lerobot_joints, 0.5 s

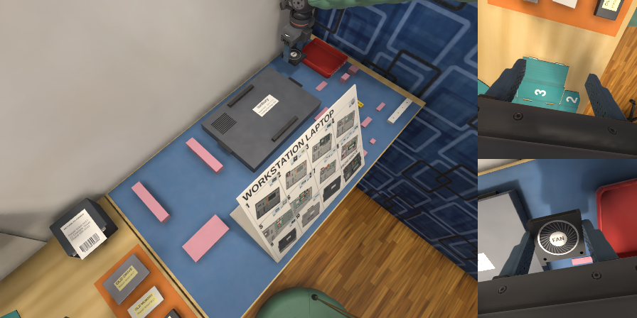R joints 97 63 -123 77 101 -64 11, 800 -661 94, 0 2 -100, -1 -100 -2, 63. L joints 56 71 -71 131 73 -86 -32, 549 335 147, 0 0 -100, -100 0 0, 80. Torso joints 800. Base. Camera 401 -6 793, 31 -29 -90, -71 -70 -2
{"right_j1.pos": 97.0, "right_j2.pos": 63.5, "right_j3.pos": -123.4, "right_j4.pos": 77.5, "right_j5.pos": 100.6, "right_j6.pos": -63.6, "right_j7.pos": 10.8, "right_grip.pos": 57, "left_j1.pos": 55.6, "left_j2.pos": 71.0, "left_j3.pos": -71.1, "left_j4.pos": 130.8, "left_j5.pos": 72.6, "left_j6.pos": -86.3, "left_j7.pos": -31.6, "left_grip.pos": 73, "t1.pos": 799.8, "forward.pos": 0.0, "left.pos": 0.0, "turn_left.pos": 0.0}

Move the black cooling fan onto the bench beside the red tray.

{"right_j1.pos": 91.3, "right_j2.pos": 61.1, "right_j3.pos": -123.4, "right_j4.pos": 72.0, "right_j5.pos": 102.1, "right_j6.pos": -59.1, "right_j7.pos": 7.7, "right_grip.pos": 46, "left_j1.pos": 55.8, "left_j2.pos": 71.1, "left_j3.pos": -70.9, "left_j4.pos": 131.0, "left_j5.pos": 72.8, "left_j6.pos": -86.4, "left_j7.pos": -31.6, "left_grip.pos": 73, "t1.pos": 797.3, "forward.pos": 0.0, "left.pos": -0.1, "turn_left.pos": 0.0}
